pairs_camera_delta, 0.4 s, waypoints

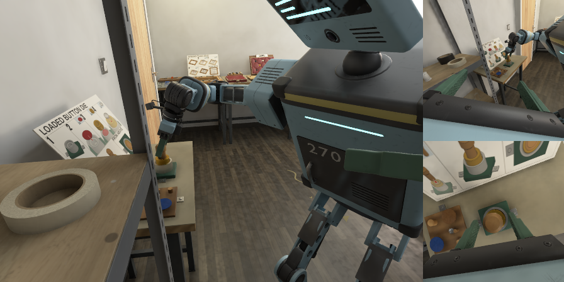R -181 28 825, -36 85 38, 2 -40 92, 66. L 180 25 260, -73 -8 68, 67 10 73, 110. Base. Camera 449, -5 -91 -40

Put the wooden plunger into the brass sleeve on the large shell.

R: position x=+4 y=-19 z=-9 rotation rx=+0.0 ry=+0.0 rz=-0.1 | base forward=+0 left=+0 turn_left=+0.0
